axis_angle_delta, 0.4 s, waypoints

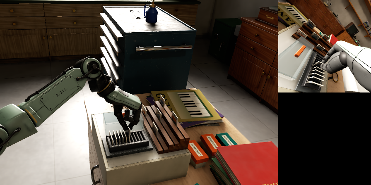R 530 289 207, 5 -14 -99, 100 0 6, 0, tips 20 47 148, 23 64 150, 8 54 76, -14 52 68. Base. Camera 416 -412 771, 17 84 -51, 98 -16 7

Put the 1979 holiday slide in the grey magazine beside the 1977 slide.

position: 0.0 -0.5 -0.6; rotation: 0.99 0.12 -0.05 5.6; thumb: 0.1 0.9 -0.3; index: 0.1 -1.0 -0.4; middle: 0.0 0.0 0.1; ring: 0.0 -0.1 0.1
base: 0.0 0.0 0.0
